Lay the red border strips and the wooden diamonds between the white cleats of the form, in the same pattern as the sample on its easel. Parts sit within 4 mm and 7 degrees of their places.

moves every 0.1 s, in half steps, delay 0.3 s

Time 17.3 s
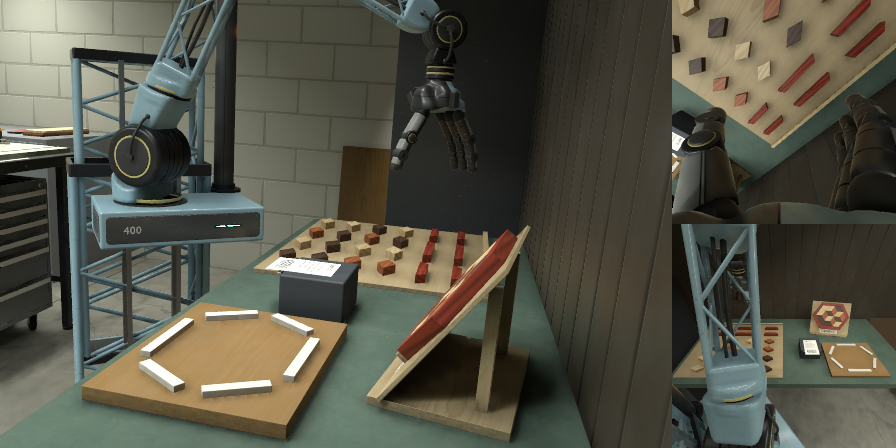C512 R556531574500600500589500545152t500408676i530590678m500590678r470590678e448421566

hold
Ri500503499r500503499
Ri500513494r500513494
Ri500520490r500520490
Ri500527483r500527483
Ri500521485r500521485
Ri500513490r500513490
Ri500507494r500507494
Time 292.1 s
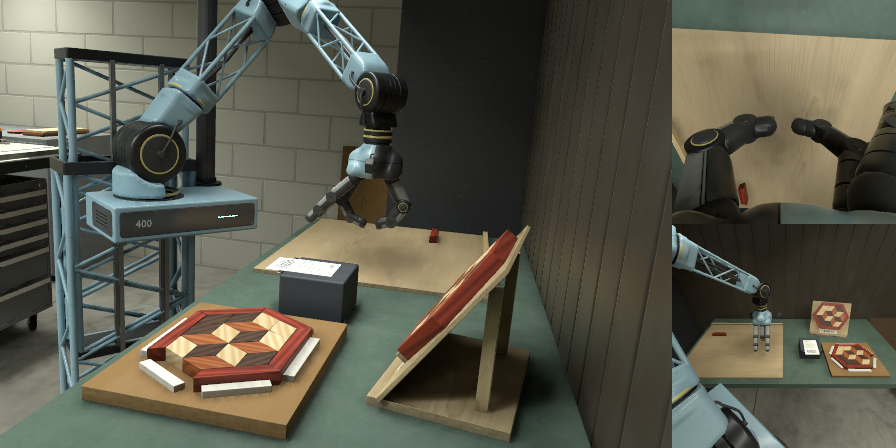C512 R527565558500600499403500525017t500479658i530625657m500519660r470625657e460440635

R566504610e500530548
R566506610e503532546
R566506608e507534543
R566508608e509536542
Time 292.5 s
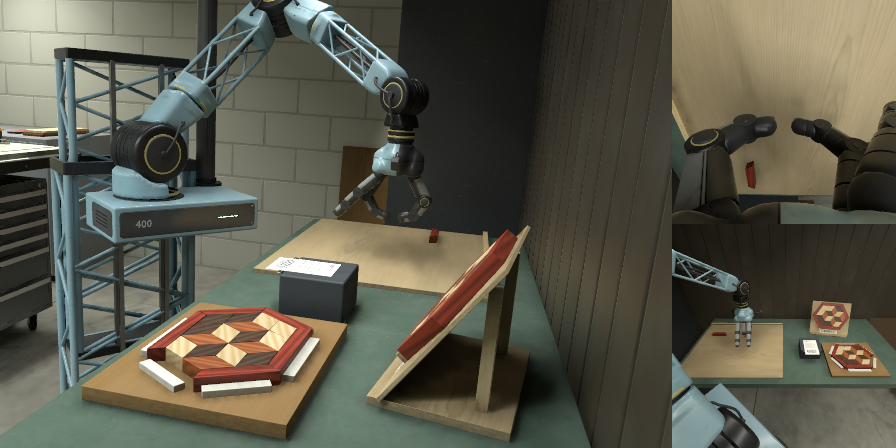C512 R539565578499600499403500525017t500479658i530625657m500519660r470625657e460444644

R567510611e513540539
R566512608e514542535
R561516601e516544532
R555520590e519542526
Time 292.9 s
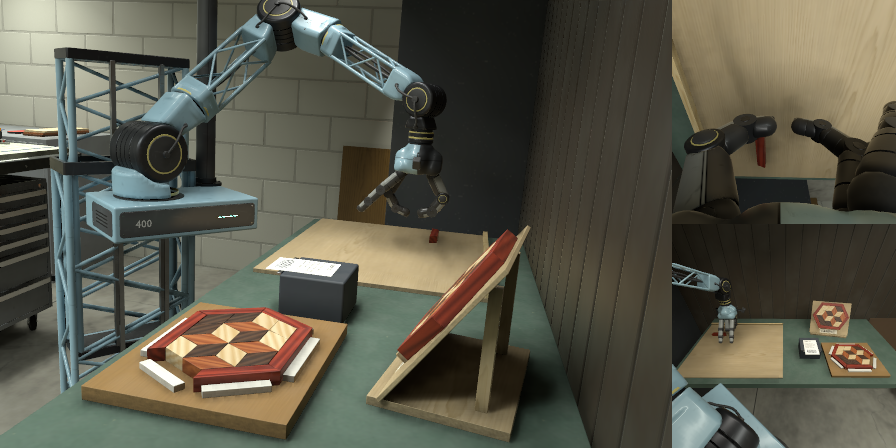C512 R554567601499600499403500524017t500479658i530625657m500519660r470625657e461452654

R546524572e519538520
R534528551e517530515
R517528525e512520508
R506524507e507512503
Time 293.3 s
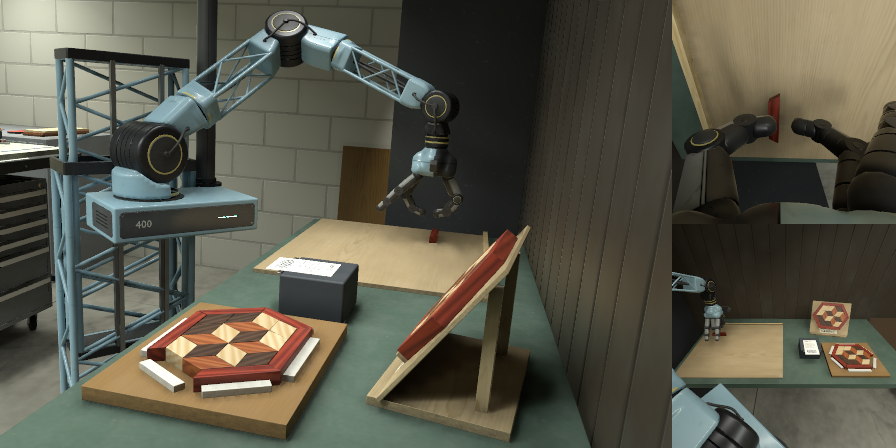C512 R567571622499600499403500524017t500479658i530625657m500519660r470625657e465462662

hold
R501502498
hold
hold
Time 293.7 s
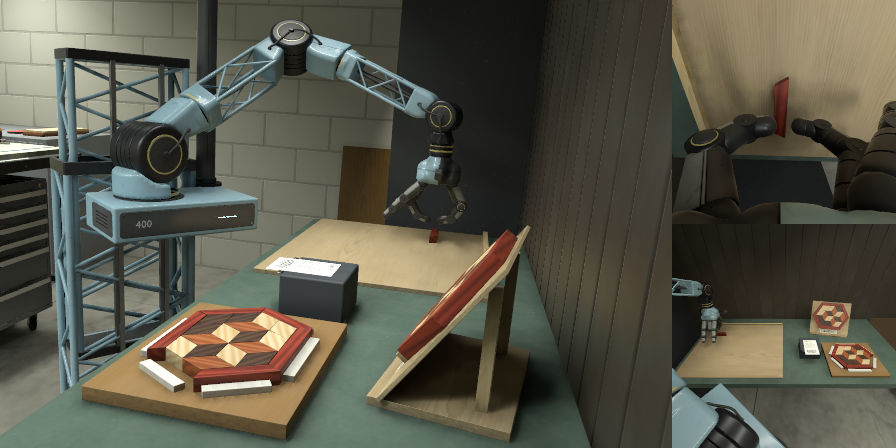C512 R571576627500600500403500524017t500479658i530625657m500519660r470625657e468467664

hold
R502510501
R504522500
R504528500
R503524499
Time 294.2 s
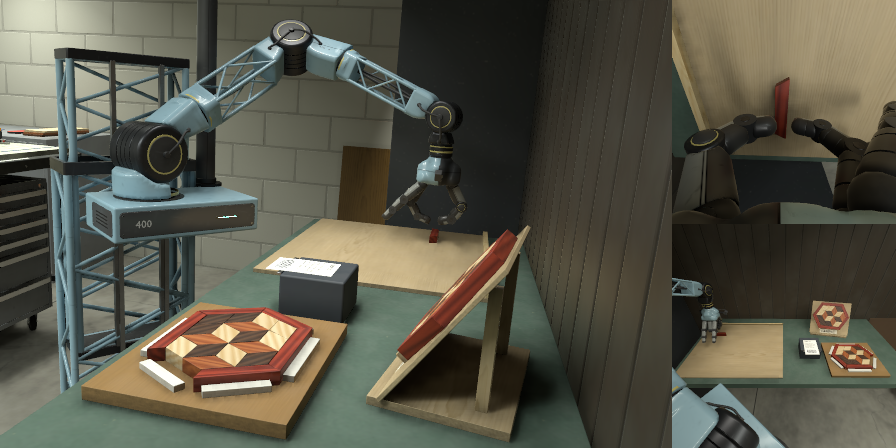C512 R571576627500600500403500524017t500479658i530625657m500519660r470625657e468467664

R502516501
R500512500
R500506500
hold
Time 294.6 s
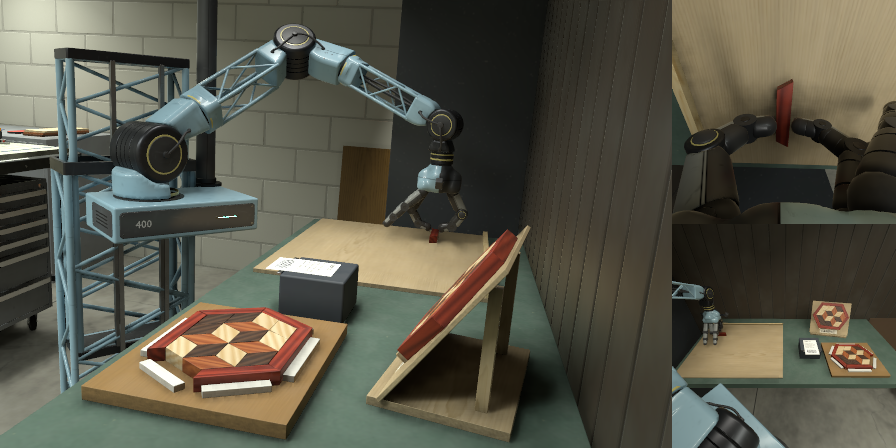C512 R572582627500600500403500524017t500479658i530625657m500519660r470625657e470470665

hold
Rt500503500m500496500
Rt500504500m500495500
Rt500504500m500495500
Rt500499500m500499499
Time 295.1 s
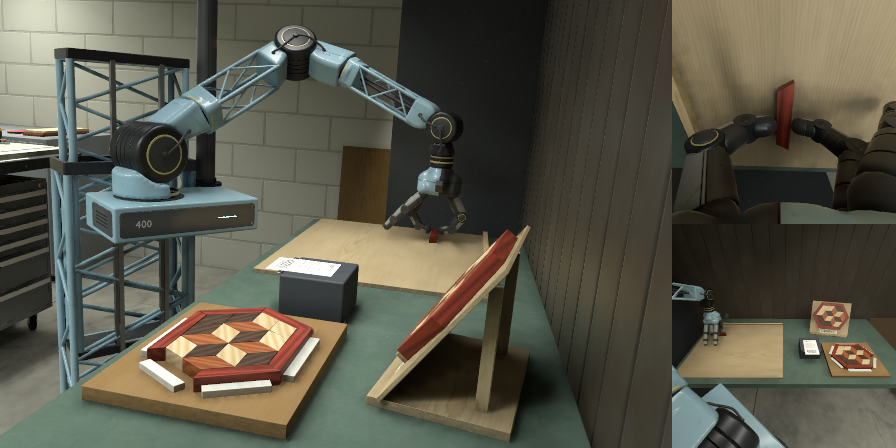C512 R572583627500600500403500524017t500479658i530625657m500519660r470625657e470470665

Rt500501499i500497502m500496498r500497502
Ri500493506r500493506
Rt500502499i500493506r500493506
Ri500492506r500493505
Ri500493505r500492506
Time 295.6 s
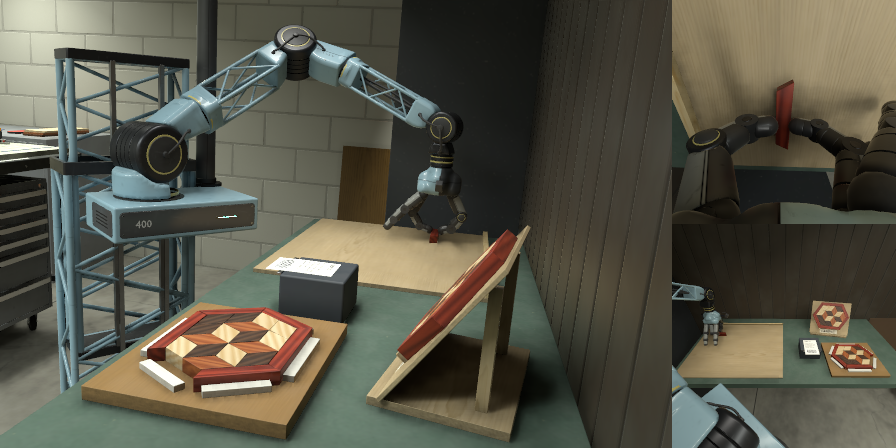C512 R572583627500600500403500524012t500480658i530622659m500516660r470623658e470470665

Ri500494504r500492505
Ri500494504r500494504
R498490499
R499472497
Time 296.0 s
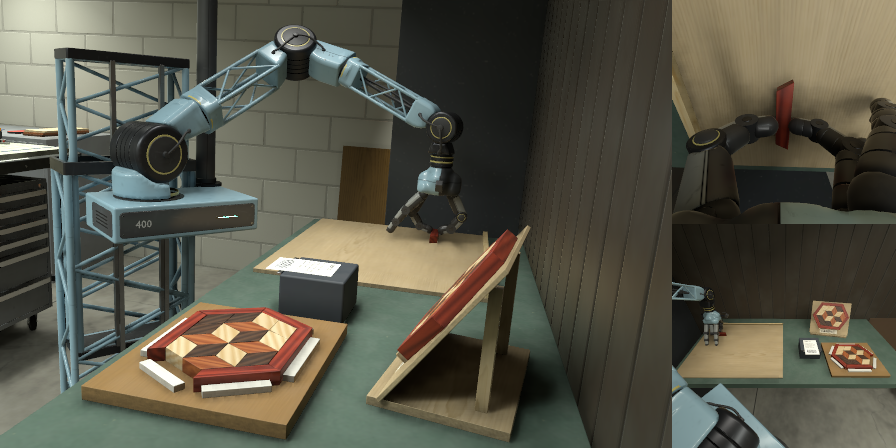C512 R572583627500600500403500524012t500481658i530613666m500516660r470612667e470470665

R490452480500498500500
R474438451500496500500
R457440418502494501500e479446470
R445452395502492501500
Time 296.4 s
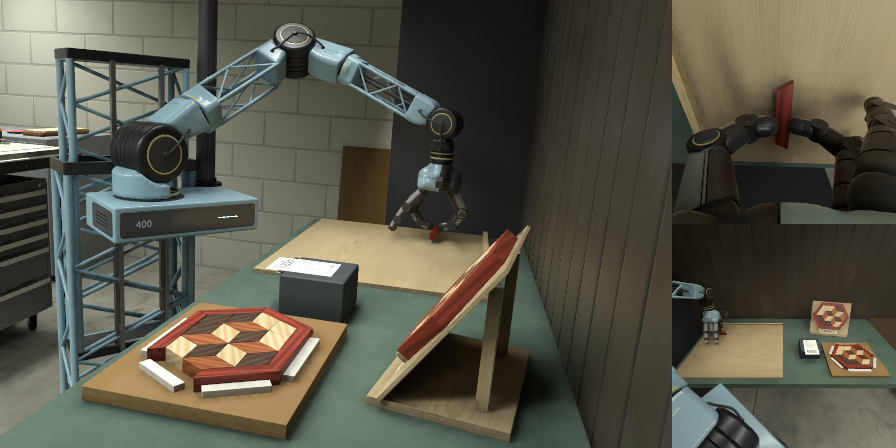C512 R571577626500600500403500524012t500480658i530609669m500516660r470609669e468467663

R441468386499488502500
R440476382499484502500
R439480381499482502500e490454447
R437484380499482502500e491458447
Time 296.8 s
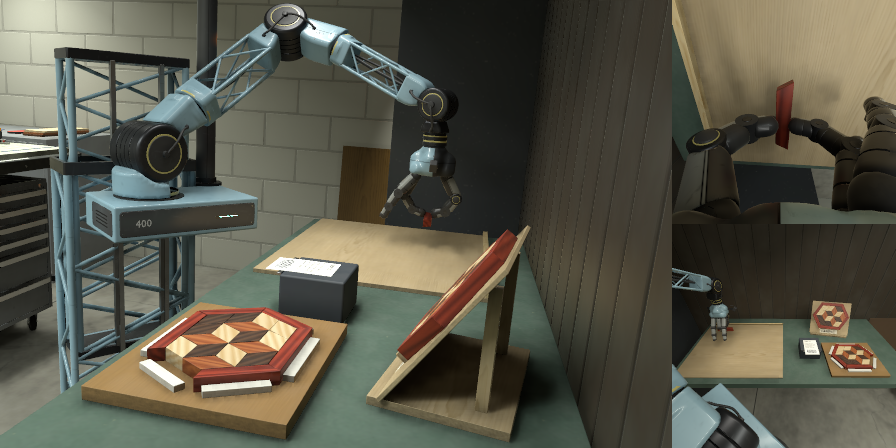C512 R562568609501600501402500519012t500480658i530608669m500516660r470609669e465458658

R437488380499482502500e493460444
R438490378500482500500e496462438
R438492378500482500500e498466437
R439492381497482501500e501468436
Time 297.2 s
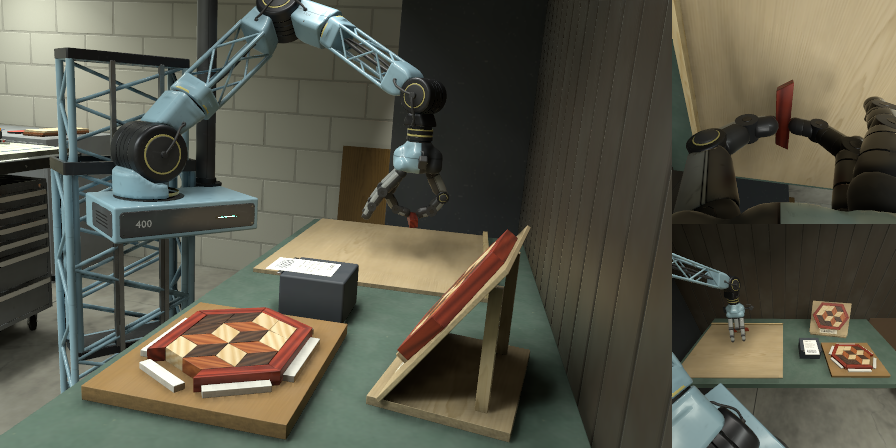C512 R547564581500600501400500504012t500480658i530608669m500516660r470609669e462445643

R439494381497480501500e502472435
R437496380499480502500
R437496380499482502500
R439496381498482499500
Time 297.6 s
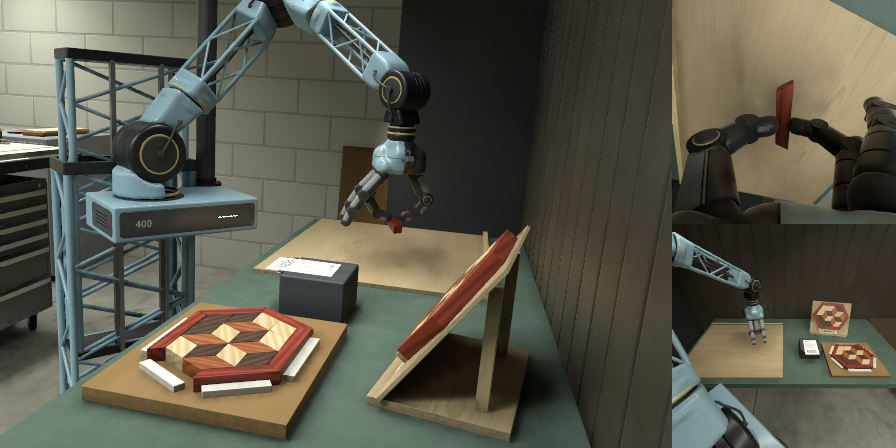C512 R535562559500600501400500492012t500480658i530608669m500516660r470609669e461439632

R439496381498482499500
R438498378499482502500e511492428
R437500380499482502500e515496430
R439500381498482499500e512498426
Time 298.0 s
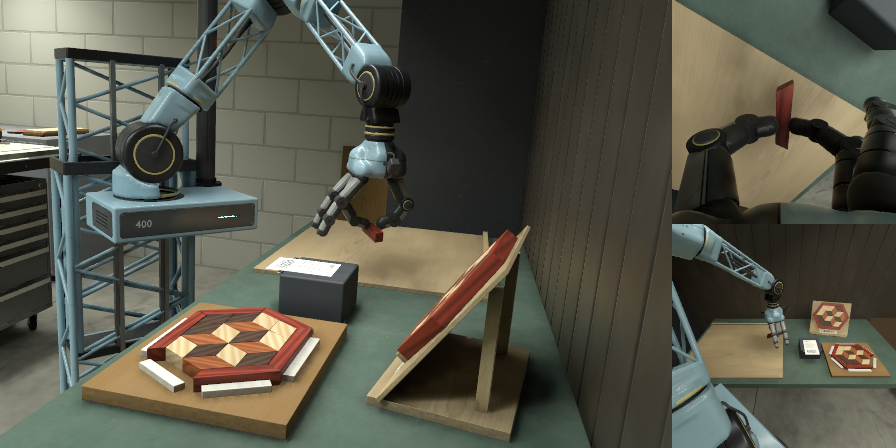C512 R521562534501600501403501478012t500480658i530608669m500516660r470609669e461434616

R439498381498482499500
R439500381497482501500
R440502382499482502500
R440500384500482500500
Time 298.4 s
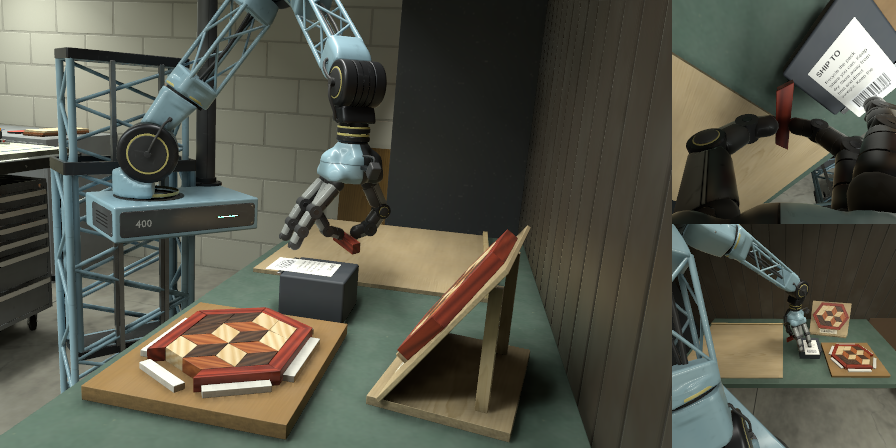C512 R507562509500600501407501465012t500480658i530608669m500516660r470609669e463432600

R439500385498482499500
R440502388498482499500e509516420
R441502386498482499500e509522418
R441504384498482499500
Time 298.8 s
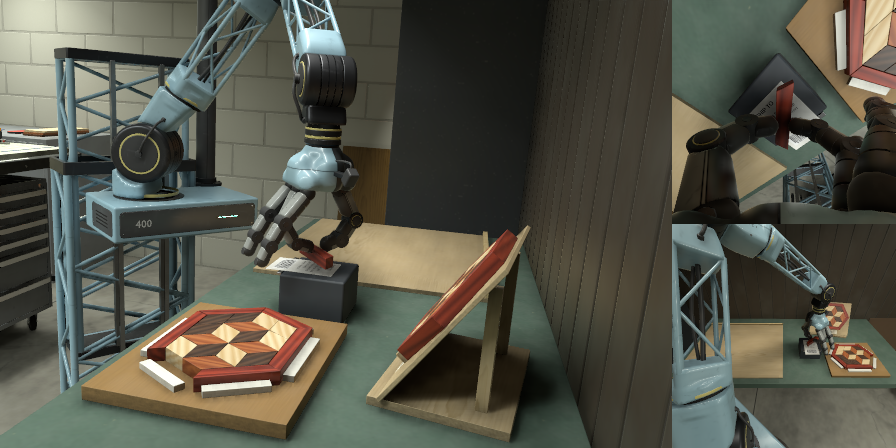C512 R494562485500600501412500452012t500480658i530608669m500516660r470609669e465434582

R439504385498482499500t500503498m500497499r500499501
R439506385498482499500
R440508382498484499500
R439510381500486500500e496540403
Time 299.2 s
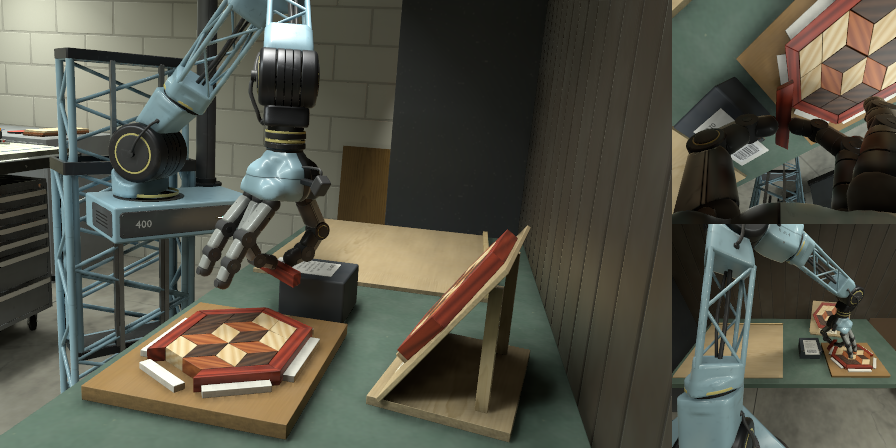C512 R479563458500600501421500439012t500481658i530608669m500516660r470609669e466439559

R438512383498488499500e494544404
R441516389498490499500
R445518399498492499500
R457524418
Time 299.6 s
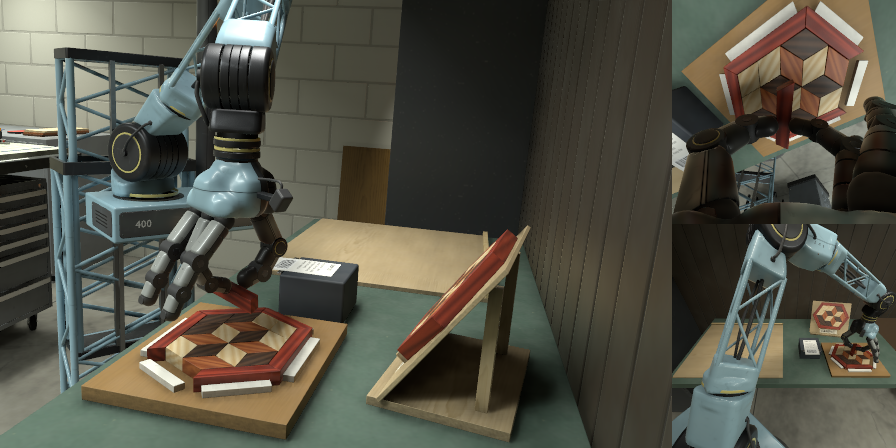C512 R468565436499600501428501431012t500481658i530608669m500516661r470608670e465445543

R471528440
R484528468
R494524489
R500514500
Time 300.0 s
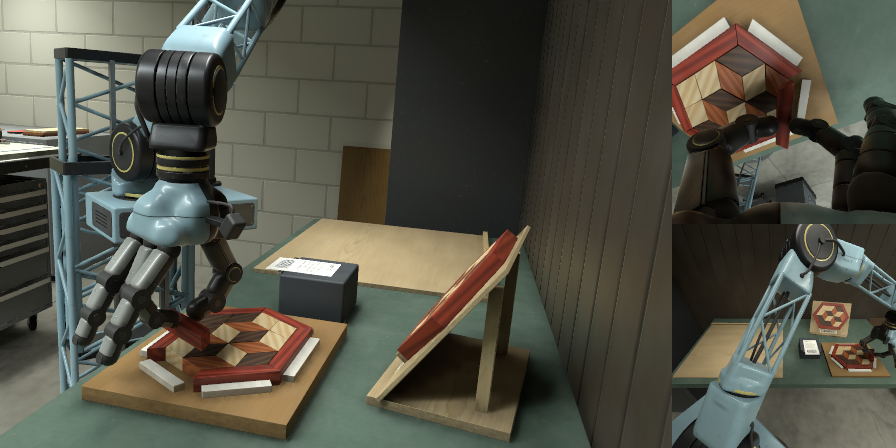C512 R457569417500600502431501428012t500481658i530608669m500516661r470608670e461454525

hold
hold
hold
hold
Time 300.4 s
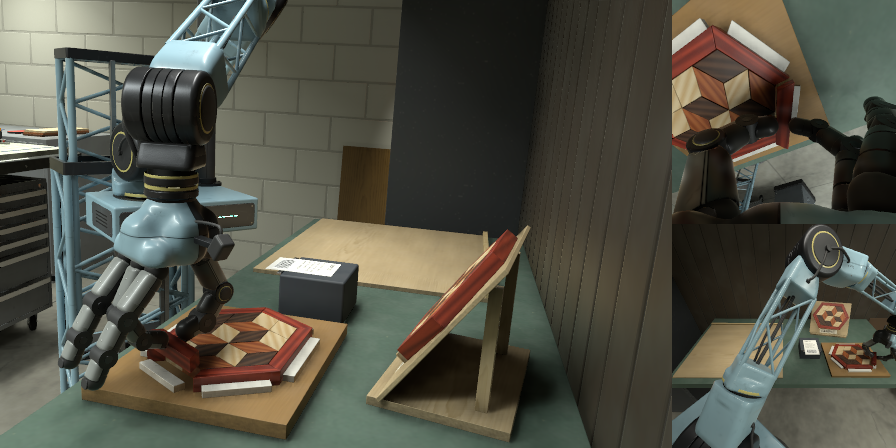C512 R455574414500600501431501428012t500481658i530608669m500516661r470608670e461458520

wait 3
R498504499
R498506499
R498506499
R498506499
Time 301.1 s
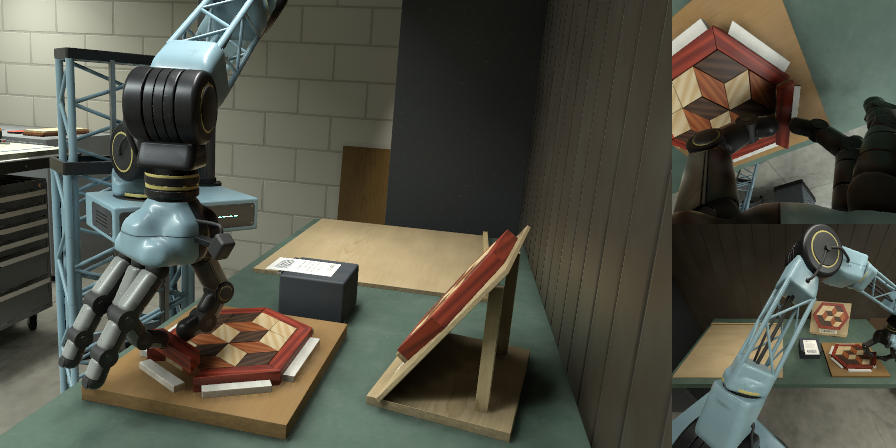C512 R455574414500600501431500428012t500481658i530608669m500516661r470608670e461458520

R498508499
R500510500
R502508501
R503506504
